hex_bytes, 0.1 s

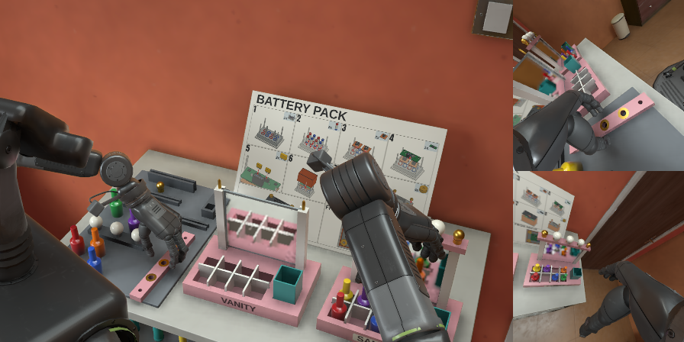R 202 696 711, 0 100 -1, 85 0 53, 96, tips 15 -12 123, 21 106 124, 4 106 125, -13 107 122, -28 104 102. L -214 997 1036, 0 100 0, -90 0 45, 46, tips 15 -17 125, 24 -77 126, 6 -77 126, -10 -40 66, -22 -39 60. Camera 1039, 0 59 80, 100 1 0

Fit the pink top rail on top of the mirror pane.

8008008008008008000008008008008008008008008008008008008008008008007FF7F884380080080085F800800800800800800800800800800800800800800800
